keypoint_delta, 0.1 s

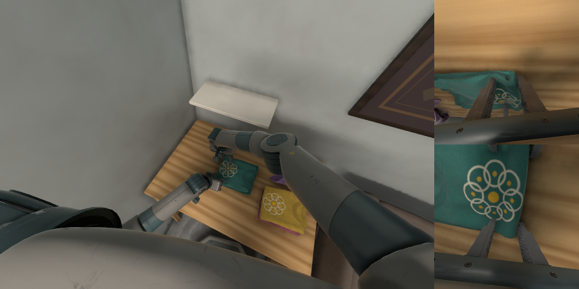R 60 848 500, 23 97 12, -90 16 41, 44. L 9 846 371, 36 82 45, -90 16 41, 44. Base. Head 14 54. Camera 868, 0 81 58, 100 0 0

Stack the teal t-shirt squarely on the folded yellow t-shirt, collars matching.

R504501497494500506507497500 L504500498505498497493501503 B500500500 E501500
